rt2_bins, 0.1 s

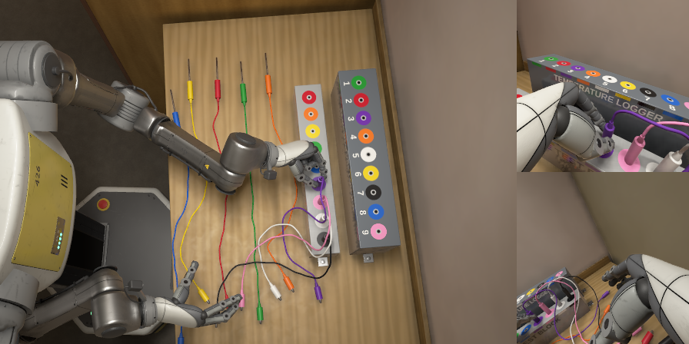R 408 -113 212, 54 67 -50, 78 -63 0, 104, tips 9 -10 133, 25 112 135, 7 113 135, -11 113 131. L 647 151 125, 52 -48 -71, -70 -72 -3, 4, tips 16 -36 135, 17 -65 136, 7 -48 68, -11 -46 60. Base. Camera 512 -169 1460, -1 24 -97, 100 2 -1

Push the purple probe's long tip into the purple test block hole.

0 128 128 128 128 128 128 0 128 128 128 128 128 128 128 128 128 128 128 128 126 130 132 128 128 128 236 127 131 128 127 125 127 128 128 129 128 128 128 128 128 128
